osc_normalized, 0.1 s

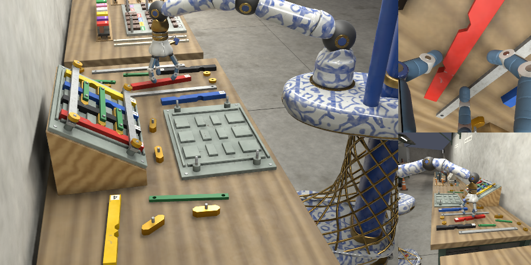R 692 15 43, -1 2 -100, -57 82 2, 69, tips 0 -42 146, 37 21 146, -37 21 146. Base. Camera 202 1645 784, 18 -84 -51, -98 -21 0

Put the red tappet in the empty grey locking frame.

[0.000, 0.002, -0.040, 0.000, 0.000, 0.000, 0.04, 0.000, 0.000, 0.000, 0.000, 0.000, 0.000, 0.000, 0.000, 0.000, 0.000, 0.000, 0.000]
